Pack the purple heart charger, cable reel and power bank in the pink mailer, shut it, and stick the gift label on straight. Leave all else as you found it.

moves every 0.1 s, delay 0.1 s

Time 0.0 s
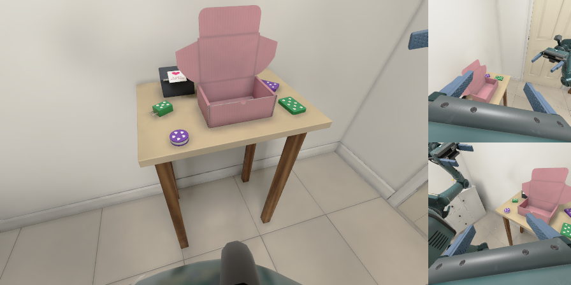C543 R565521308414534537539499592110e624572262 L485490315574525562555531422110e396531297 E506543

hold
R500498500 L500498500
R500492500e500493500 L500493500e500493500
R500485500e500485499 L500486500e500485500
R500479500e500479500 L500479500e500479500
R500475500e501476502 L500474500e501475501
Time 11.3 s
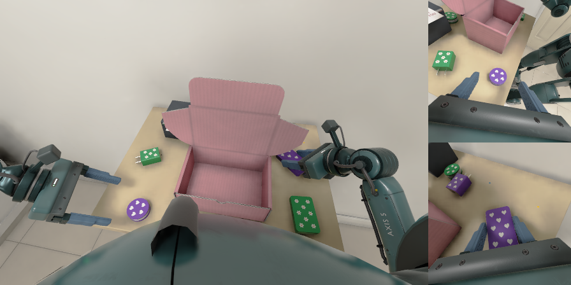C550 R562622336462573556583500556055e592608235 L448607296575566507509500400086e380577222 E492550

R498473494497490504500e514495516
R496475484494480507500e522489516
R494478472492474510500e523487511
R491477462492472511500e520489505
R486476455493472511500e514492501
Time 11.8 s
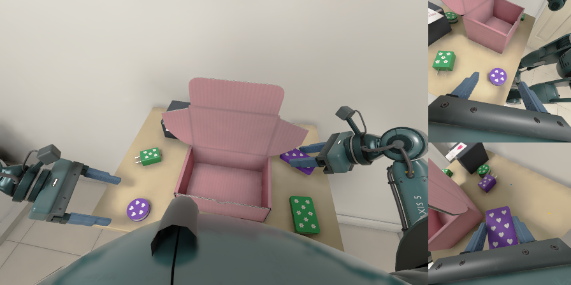C550 R560609327438571534561515578055e600604241 L448607296575566507509500400086e380577222 E492550

R479474451495472510500e511493500
R471473452496473510500e517488500
R464474457497476509500e513491505
R457479465500479508500
R450485474502481506500
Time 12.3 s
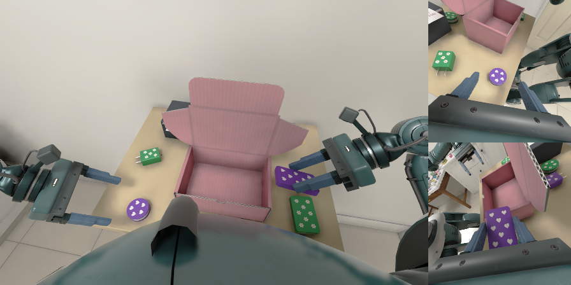C550 R545595302420560493513528595055e608599242 L448607296575566507509500400086e380577222 E492550

R447494487504486503500
R445503501507492500500
R446510511509498498500e471514529
R446514516510503495500e466514527
R451511521510507492500e466510528
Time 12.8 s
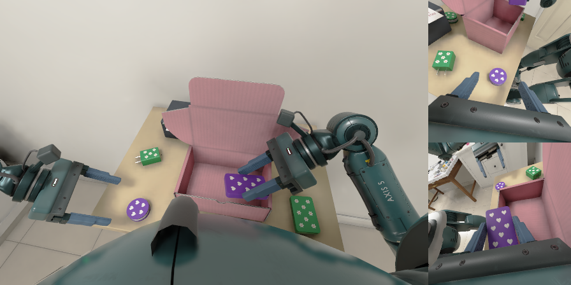C550 R514597301423562488497516599055e595605260 L448607296575566507509500400086e380577222 E492550

R457505527511511491500
R468498527510512491500
R482492523507510493500
R492492516505507496500
R497496507
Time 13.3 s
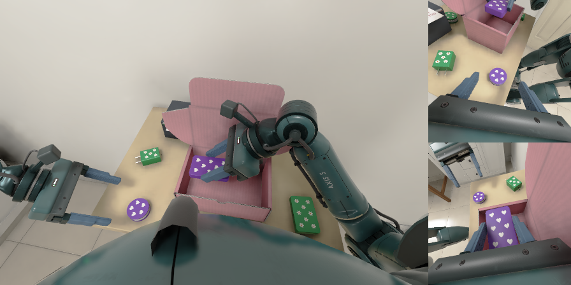C550 R500597313432573509515501599055e583605273 L448607296575566507509500400086e380577222 E492550

hold
hold
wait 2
R501514501 L509513501
R501529502 L517526502
R501538502e508507474 L518528503
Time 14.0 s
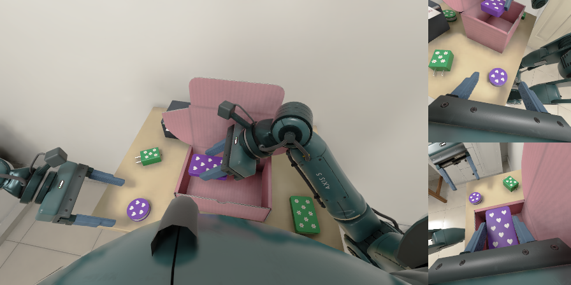C550 R499602314433573511516500599055e584606270 L452613296575566507509500400086e382580223 E492550

R501540502500501500500e506507474 L516525502
R501535501 L512520501
R501530500 L509515501
R500521500 L505508500
R500514499 L502502500
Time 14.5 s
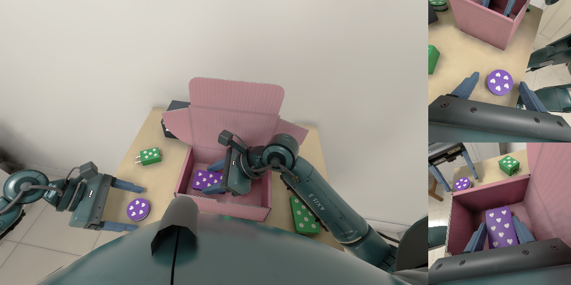C550 R500620314433573511517500599055e587608260 L458623297575566507509500400086e387587224 E492550

R500507499
hold
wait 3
R500501500500500500535 L500500500500500500460
L500500500500500500460
L500500500500500500460
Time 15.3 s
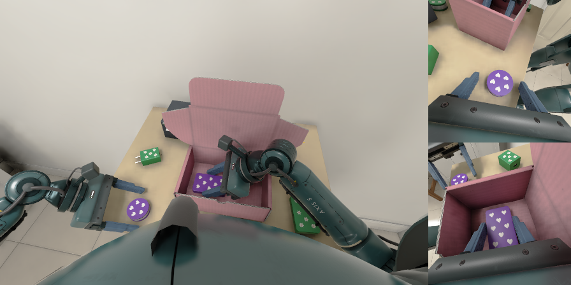C550 R500622314433573511517500599061e587608259 L458622297575566507509500400078e387587224 E492550

hold
hold
hold
hold
hold
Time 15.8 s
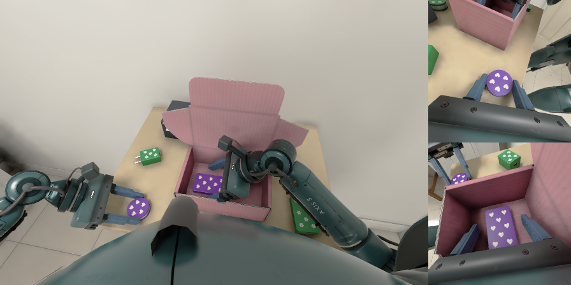C550 R500622314433573511517500599090e587608259 L458622297575566507509500400052e387587224 E492550

R500491501 L500491500
R500476501 L500476500500501500500
R501464500501500504500e497498510 L506462501500502500500
R502459498501500510500e501499502 L517456502499504500500
R512461494502499518500e514499482 L529457505499506500500
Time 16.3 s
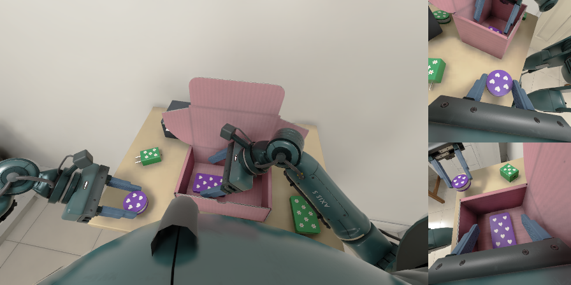C550 R500610314430570512517500599090e586608262 L460610297575566506507500400052e385584227 E492550

R527471489504499525500e529496453 L540466508499506500500
R541481486504500527500e534491434 L549476510500505500500
R548489486504501524500e528486433 L552484512500505499500
R551496488504501519500e517486441 L552490513500505499500
R553501489503500516500e507487451 L554493514500505500500
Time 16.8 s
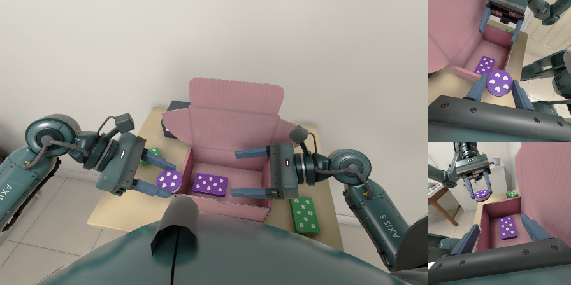C550 R521598307406531516516500599090e601603233 L487595303575566496495499400052e400592256 E492550

R554505492502500514500e501490464 L554495514500504500500
R554508496502500513500 L554497513500504500500
R550510501502500510500 L551501512501504499500
R544512507502500508500 L547504510501504499500
R537514517502499505500 L539506506501504499500e533502515
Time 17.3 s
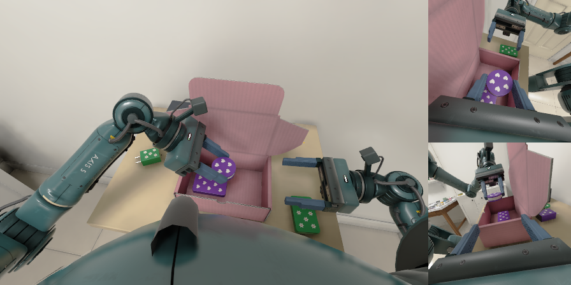C550 R549601306402509516516500599090e601600223 L517595310575566489486499401052e422593275 E492550

R527514527501499502500 L527506503e524503507
R515513538500499500500 L516505501500501500500
R502512546500499497500 L506503500500501500500
R491511550500499493500
R483509550499499490500
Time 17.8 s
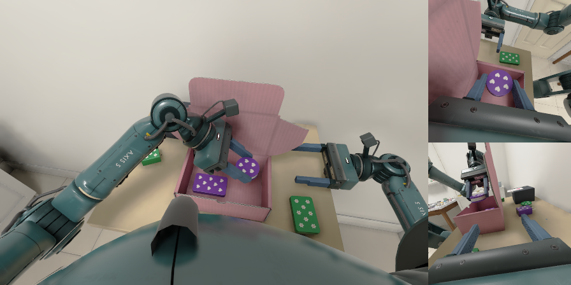C550 R555608328402511514514498599090e604602245 L525597310574566487483500401052e429594277 E492550

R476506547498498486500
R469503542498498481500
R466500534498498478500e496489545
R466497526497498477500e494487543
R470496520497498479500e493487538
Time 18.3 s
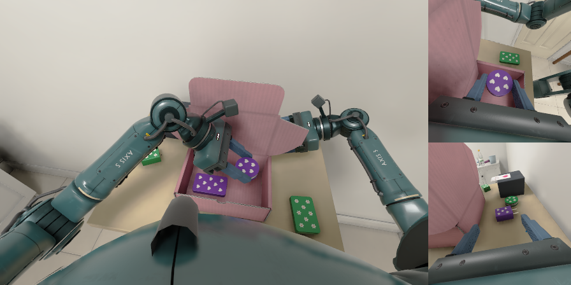C550 R540609347409540508508499600090e602598267 L525597310574566487483500401052e429594277 E492550

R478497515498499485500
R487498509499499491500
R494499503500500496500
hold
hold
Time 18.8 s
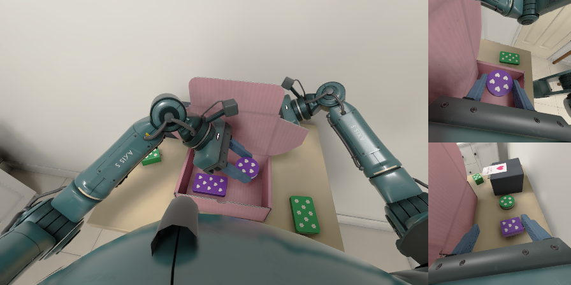C550 R532608353418558505506500600090e599593281 L525596310574566487483500401052e429594277 E492550

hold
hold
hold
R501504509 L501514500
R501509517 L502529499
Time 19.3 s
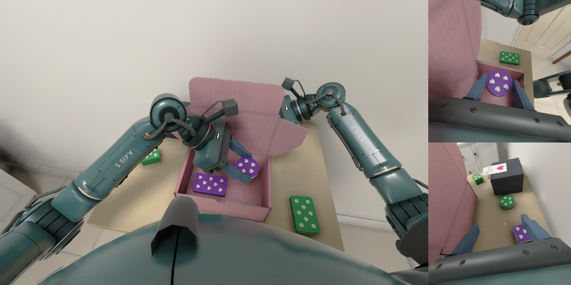C550 R532609354418557505507500600090e599593282 L525599310574566487483500401052e429594277 E492550

R501511521 L501537499
R502511520 L500538500
R500514512 L500535500
R498517504 L500529500
R498516501 L500521500
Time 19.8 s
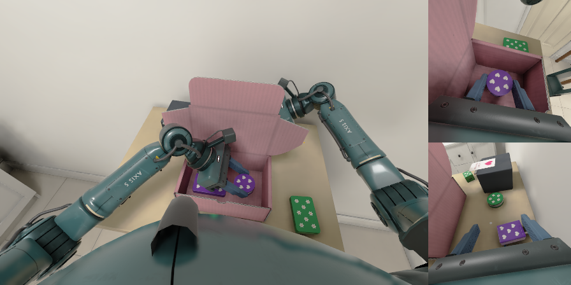C550 R532616362418557505506500600090e594592287 L525618310574566487483500401052e428599270 E492550

R499512500 L499514500
R499506500 L499507500
hold
L500502500
hold
hold
R500502499 L500500500
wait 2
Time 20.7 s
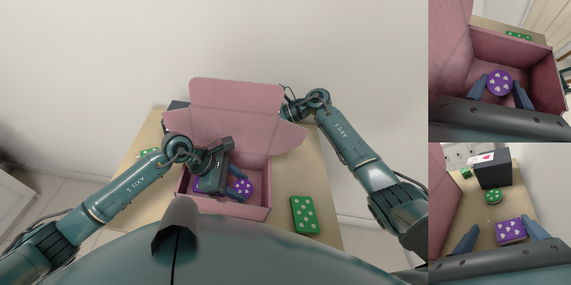C550 R532619362418557506507499600090e593593286 L525621310574566487483500401052e428600269 E492550

hold
R500502499499500500460 L500500500500500500518
R500502499499500500460
R500502500499500499460
R500502500499499499463
R500502499
hold
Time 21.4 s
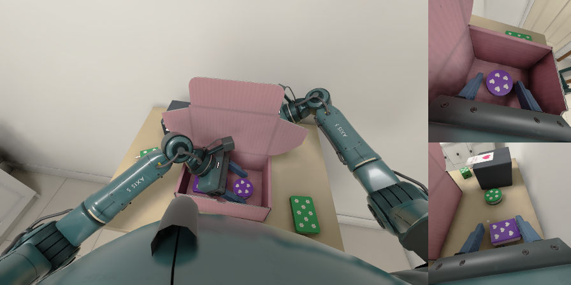C550 R532619363418557506506499600064e593593286 L525621310574566488483500401070e428600269 E492550

hold
hold
R500497499 L500495500
R500482499 L500483500
R498463498499500500500 L497471500500499500500
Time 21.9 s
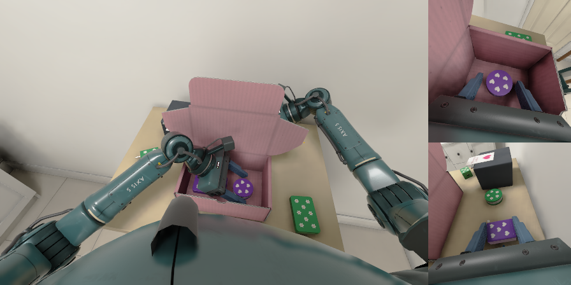C550 R532618362418558505506500600053e594592287 L525619310574566487483500401070e428599270 E492550

R495452496498500500500 L492463501500496499500
R491447493498500501500 L481464501501493498500
R488445491498500501500 L466474502501491498500
R485446490e498489513 L455483503501491497500e466498479
R484447489499499500500e495488515 L451487506501491497500e465497476
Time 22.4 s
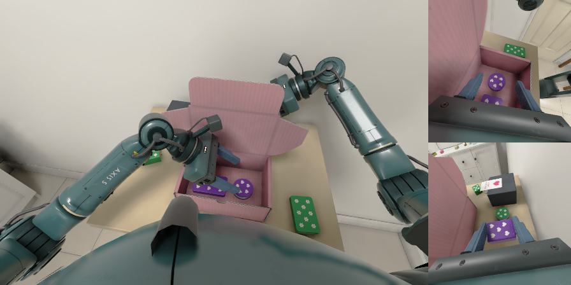C550 R528593359418557504506503600053e597587291 L516604311576564496493502400070e420597269 E492550

R484448489498499500500e495486517 L451488507500491498500e466494477
R484447489e494483519 L451487509500490498500
R483449487499500501500e492483518 L452487509500490498500
R481450485 L452487508500490498500
R479452481499501500500 L451487507500490498500
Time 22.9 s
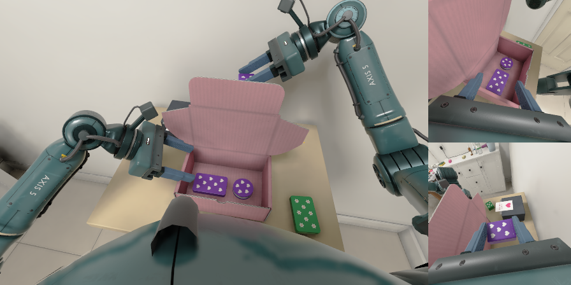C550 R519564353418558502506505600053e593578300 L489596315579561511512502401070e401593256 E492550

R477457475499501500500 L451487507500491498500
R475463468 L453487507499491498500
R473472463500501501500 L458489506499492498500
R471481459 L466491506500493499500
R470491456500501500500e484500506 L474493505500494499500
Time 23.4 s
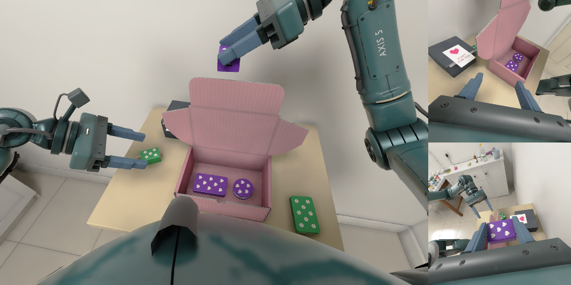C550 R506543338418558503508505600053e588570308 L463590318578558524529500404070e387585243 E492550

R469502457501501500500e483505504 L483496503
R470516460501501500500e486512499 L493499501500499500500
R474529467500502500500e490521492
R479541476500502501500
R485549485501501501500 L500500500
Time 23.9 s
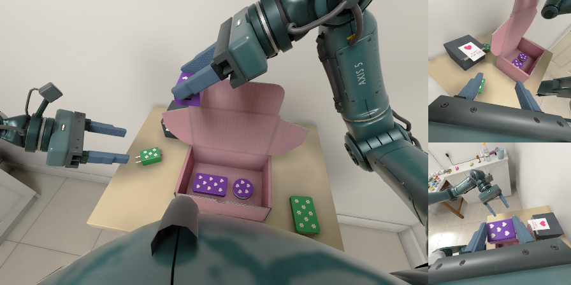C550 R490547316419558507511504599053e580574308 L455588320577557528534500406070e385582239 E492550

R492552493502501500500
R498554499501502500500
R506555502501502500500
R513552504501502499500
R519545505501502499500
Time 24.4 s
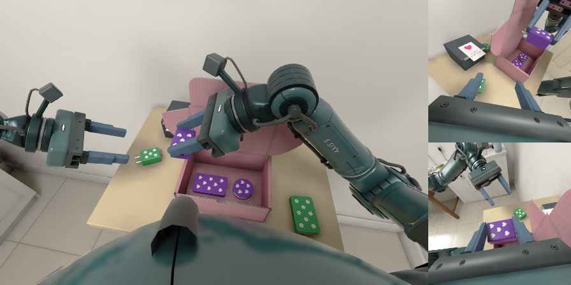C550 R487579313419557511514502599053e591593288 L455588320577557528534500406070e385582239 E492550

R521534505501502500500
R520523503501501500500
R515514502
R507506502
hold
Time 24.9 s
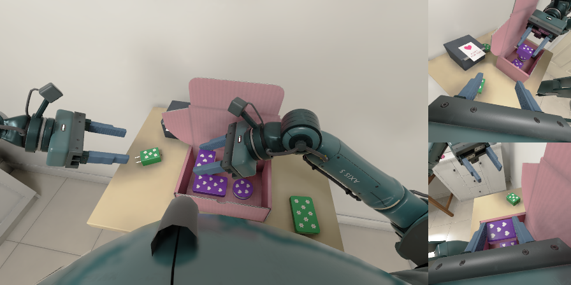C550 R497593314419557513516500599053e602593277 L455588320577557528534500406070e384582240 E492550

R500500500
hold
hold
R500512501
R500525502
R500533501
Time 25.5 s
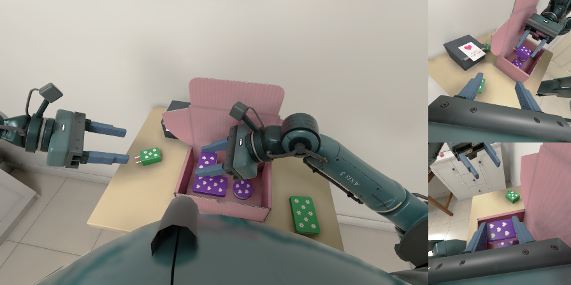C550 R497599315419557513516500599053e603594274 L455588320577557528534500406070e385582239 E492550

R500534500
R500529500
R500523500
R500517500
R500512500
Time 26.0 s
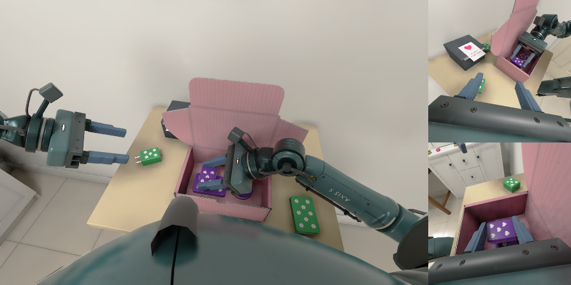C550 R497614315419557513516500599053e603597268 L455588320577557528534500406070e385582240 E492550

R500506500
hold
hold
R500501500500501500500
hold
hold
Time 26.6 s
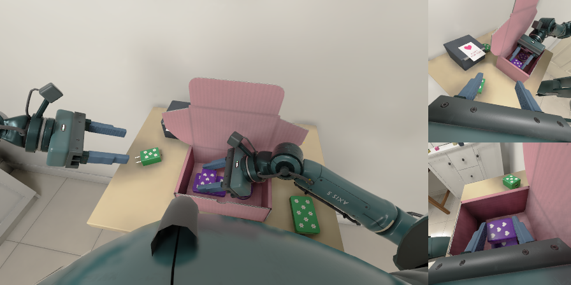C550 R497615315419557514517499599053e603597268 L455588320577557528534500406070e385582240 E492550

R500501500499500500518 L508488503499501499470
R500498500 L516475506499503499500
R501485500 L521466509499505499500e510499537
R499470500500499499500 L525460510498505498500e514496544
R494460498500498496500 L527458511498505498500e517491547
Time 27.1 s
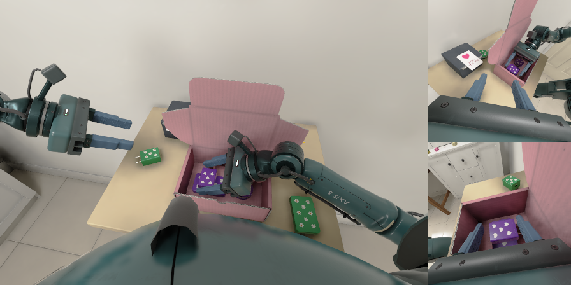C550 R497610315419557514517500599071e603596271 L462576323579556523530498404045e389581255 E492550

R488455495500498492500 L529459512498505499500
R483455493500498491500 L531463514498506499500
R481454492500497492500 L534465515498506498500
R487452493500497492500 L538470516498505499500
R496449495500498493500 L541473516498505499500
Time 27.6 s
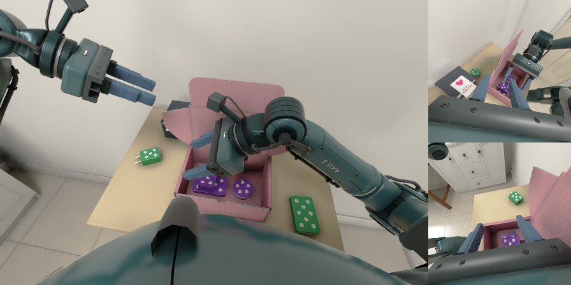C550 R490588312427567511513498599071e591592289 L478557329582555513520494402040e398574275 E492550

R508450499500498494500e480470535 L543479516497506499500
R519453502500498494500e491469528 L545485516497506500500
R528456505500499495500e504466521 L547492515497505501500
R534460506500500496500e522461515 L548499514497505501500
R539464507500500497500e532462506 L548508513497505500500
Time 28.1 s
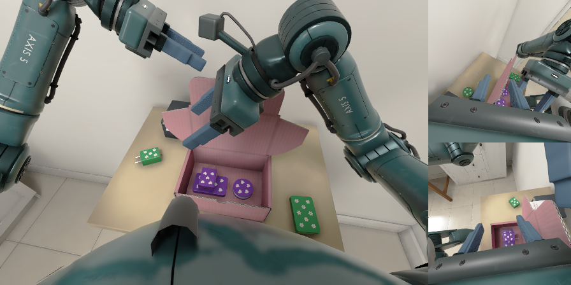C550 R496562312435575509510496599071e583575307 L502547338583556501509488401040e418563294 E492550

R542469508499500498500e538466497 L546515511497505500500
R546476509499500498500e541475488 L540520506497505501500
R549483509e544481479 L532522502497504501500
R551493509e548487468 L523519499498503500500
R550504508500501500500 L514514497499502500500
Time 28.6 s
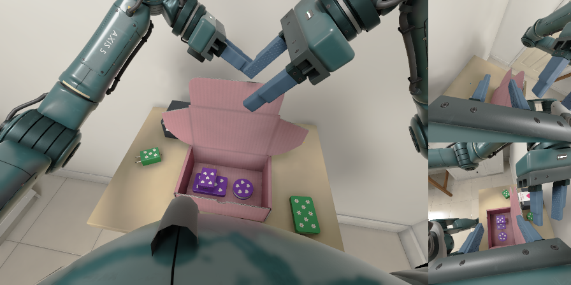C550 R521546317438578509510497599071e604559304 L525555342581557488499481402040e437561300 E492550

R548516508499502501500 L507508498
R544525507499502502500e530517453
R537531506499502502500e524516454
R531534505499502502500e524506452
R526534505499503502500e517506457
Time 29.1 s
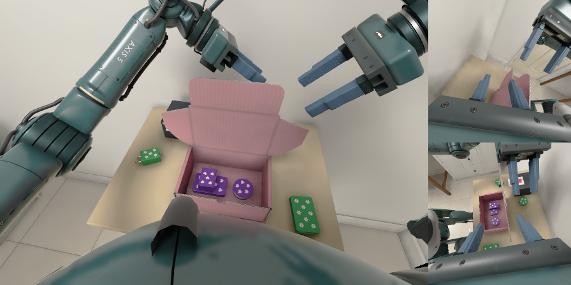C550 R545555320436576509512498599071e624563279 L529559342581557487497481402040e439562300 E492550

R523534505500503502500e506516466
R520531504499502502500
R515524503499501501500
R508514502
R503506500500501500500
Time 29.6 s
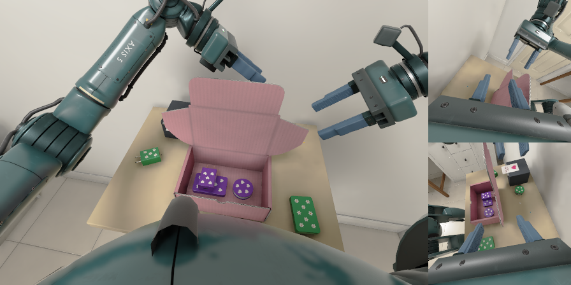C550 R558572323433573511516500599071e628571261 L529559341581557487497481402040e439562300 E492550

hold
hold
hold
R499500501
R498500502500499500500 L499500501499499500500 B499500498
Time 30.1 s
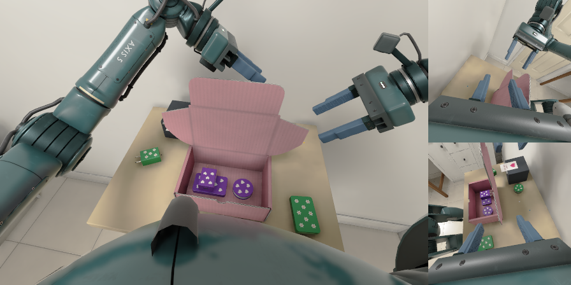C550 R558573323433573512517500599071e628571261 L529559342581557487497481402040e439562300 E492550

R498500505 L497500504 B497501496
R497500507500498500500 L495500506500499500500 B496502493
R494500509500498500500 L493499508501498500500 B494503491
R493500513500498500500 L491500510500497500500 B492504488
R492499515500497500500 L490500511500497500500 B491504486
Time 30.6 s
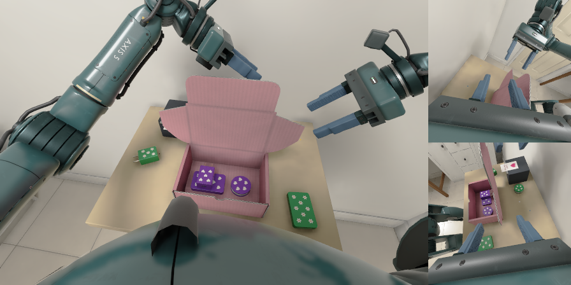C550 R556573327433573510514500599071e627570266 L527559345581557489500480402040e438562300 E492550

R490499516500497500500 L488499513500497500500 B490504484
R489500518500497500500 L487500515500496500500 B489505483
R488500520500496500500 L486500515500496500500 B488506481
R487500521500495500500 L484499516500496500500 B487506479
R486500521500496500500 L484499517500495500500 B486506478
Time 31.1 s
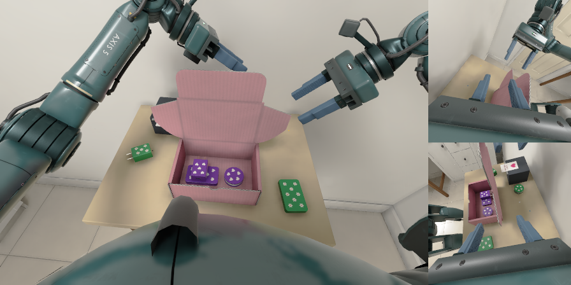C550 R549573338432573504506500600071e620571280 L519559353582557494507480402040e435560301 E492550

R486500522500496500500 L483500517500495500500 B485506478
R485499522501495500500 L482500516500495500500 B486507478
R484500522501495500500 L482500517500495500500 B486507478
R483500521500496500500 L482500517500495500500 B486507478
R484500520500496500500 L482500515500496500500 B486506478
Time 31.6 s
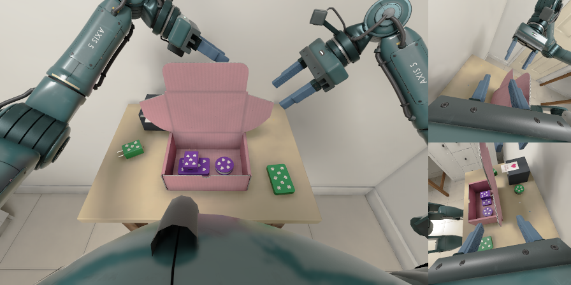C550 R542573349432573498498500600071e610571293 L510559362582557501516480403040e432558301 E492550

R484499519501496500500 L483500514501496500500 B486506478
R485500519500496500500 L483500513500496500500 B487506480
R486500517500497500500 L484500512500496500500 B488505482
R487500515500497500500 L485499511500496500500 B490505484
R489500513500497500500 L488500510500497500500 B491504485
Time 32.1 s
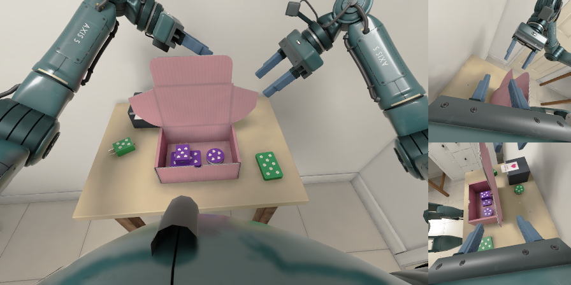C550 R533573359432573493490500600071e599569304 L501559369582557508523480405040e429556301 E492550

R490500511501498500500 L489500508500497500500 B492503487
R492500508501498500500 L491500506 B493503490
R494500506 L494500505 B495503492
R496500504 L496500503500499500500 B497502495
R498501503
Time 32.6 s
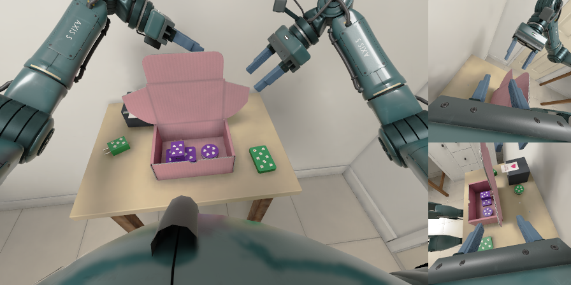C550 R529573364432573491486500599071e593567308 L496559373581557511527480406040e428554301 E492550

hold
hold
hold
R493509498500500500469 L502500497
R487517496 L504500494
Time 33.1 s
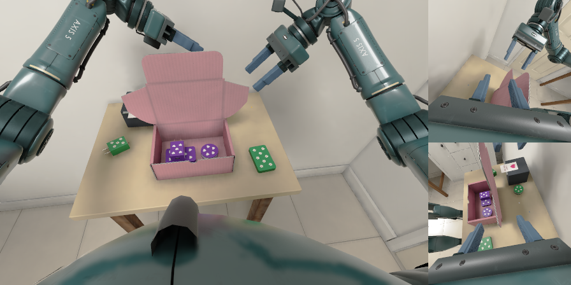C550 R528573364432573491486500599071e592566308 L496559373581557511527480406040e428554300 E492550

R484520495 L504501493
R485519496 L503501494500501500500
R488516497 L502500496
R491511498
R495506499
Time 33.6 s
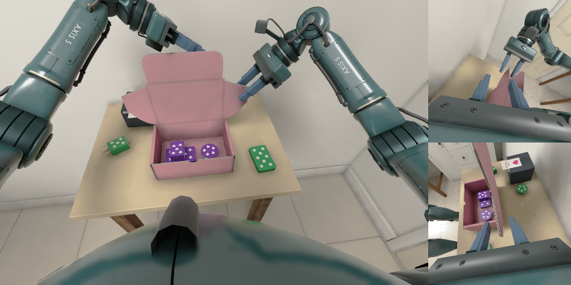C550 R520584362432573491486500599040e590572306 L497559370581557511526480406040e426556300 E492550

hold
hold
R501500500500501500460
hold
R500500500500500500500
hold
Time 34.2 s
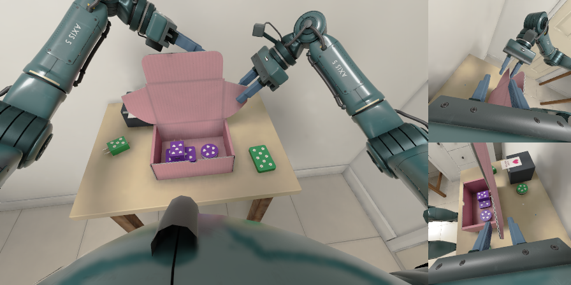C550 R520584362432573491487500599030e590573306 L497559370581557511526480406040e426556300 E492550

hold
hold
hold
hold
L500500499
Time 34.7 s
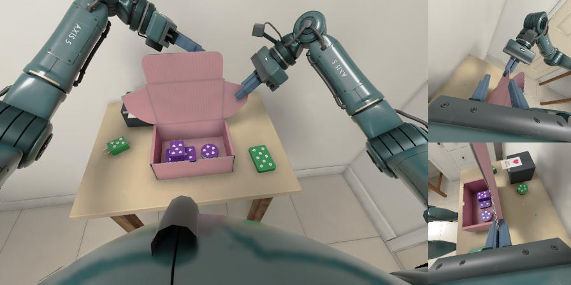C550 R520584361432573491487500599002e590573306 L497559370581557511526480406040e426556300 E492550

L501500493501501500500
L502499486503501501500
L503499483505503501500
L503500482506505501500
L504503482506505501500
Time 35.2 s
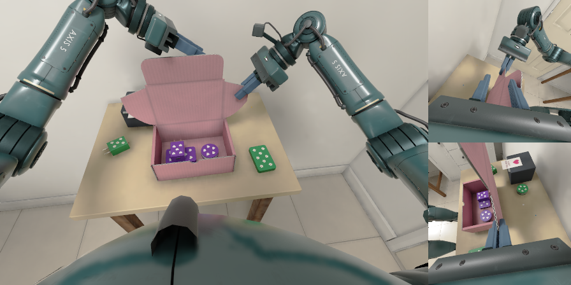C550 R520584361432573491486499599002e590573306 L498558364581557511523486404040e423559298 E492550

L504505482507506501500
L504508483511509502500
L504510484515512502500
L504513485517513503500
L503515487518513503500
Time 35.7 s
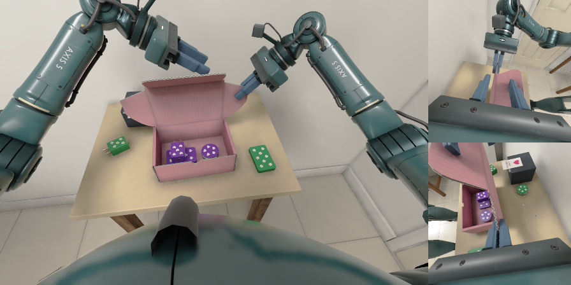C550 R520584361432573491486498599003e590573305 L501561355582557511509508401039e419564294 E492550

L502516490517513503500
L502516492516513504500
L502517494516512504500
L502517496516512503500
L501517498514512503500
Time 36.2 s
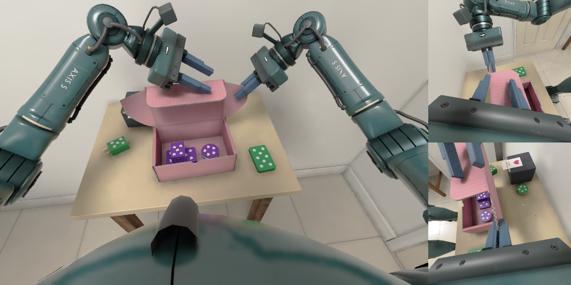C550 R520584361432573491486499599002e590573306 L503568351581557512486539409039e417570291 E492550

L501513500511509502500
L500499500500500501500
L498484501487491499500
L496473507478485497500
L491470513475482497500
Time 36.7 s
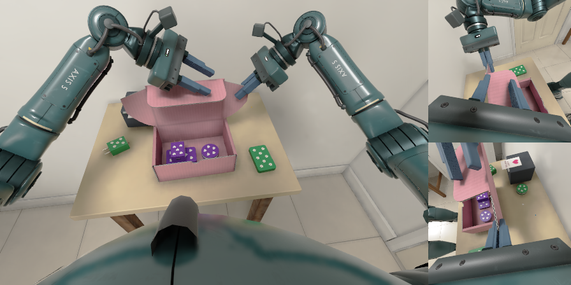C550 R520584362432573491487500599002e590573306 L502564351581557510489533406040e418568292 E492550

L475475509482486500500e495483505
L459484501491493503500
L449490498495496504500
L448496497496497504500
L449502497496497504500
